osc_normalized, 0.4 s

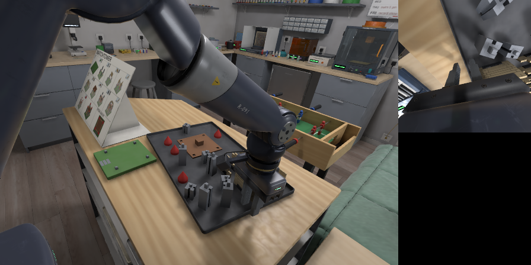R 568 -89 37, 0 0 -100, 22 98 0, 25. Base. Camera 238 -267 429, 56 66 -50, 78 -62 6

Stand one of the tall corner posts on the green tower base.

[-0.029, 0.068, 0.276, -0.001, 0.000, -0.400, 0.37, 0.000, 0.000, 0.000]
